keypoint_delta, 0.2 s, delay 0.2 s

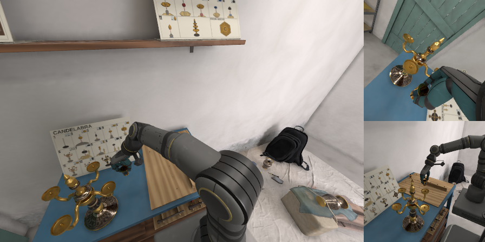R -243 465 291, 1 100 1, -99 1 -13, 13, tips 13 20 104, 13 54 105, 6 38 52. Base. Camera 707, 0 59 81, 100 0 0

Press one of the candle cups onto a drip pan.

R458471440486501500514501495t502526491i505475489m500500501 B500500500
